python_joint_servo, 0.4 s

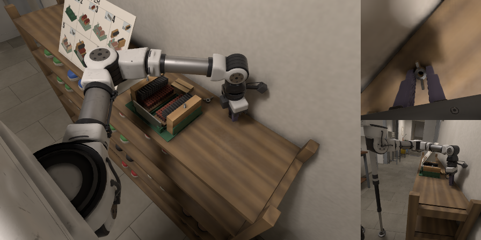R joints -53 92 88 106 92 79 161, 770 -29 15, 19 -12 -97, -56 -83 -1, 19. Torso joints 688. Base. Camera 265 -187 595, 48 38 -79, 66 -75 4
arm.servo_j([-0.924, 1.613, 1.539, 1.854, 1.602, 1.379, 2.805])
arm.gripper.move(0.019)
torso.move(0.688)
base.move(0.000, 0.000, 0.000)

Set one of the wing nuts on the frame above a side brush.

arm.servo_j([-0.924, 1.629, 1.518, 1.852, 1.580, 1.395, 2.807])
arm.gripper.move(0.000)
